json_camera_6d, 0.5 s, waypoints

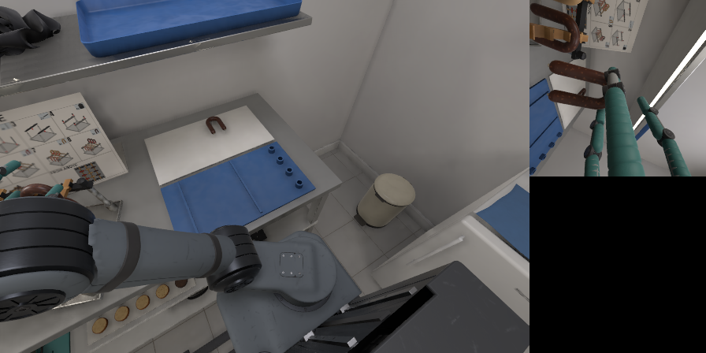R -482 17 437, -19 -57 80, -88 -26 -39, 74. Base. Camera 667, 0 -59 -81
{"arm": {"position": [-0.482, 0.017, 0.437], "rotation": [-0.432, 0.781, 0.451, -0.882, -0.262, -0.391], "gripper": 0.074}, "base": [0.000, 0.000, 0.000]}

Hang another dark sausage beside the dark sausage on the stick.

{"arm": {"position": [-0.481, 0.016, 0.437], "rotation": [-0.429, 0.786, 0.445, -0.883, -0.260, -0.391], "gripper": 0.070}, "base": [0.001, 0.073, 0.000]}
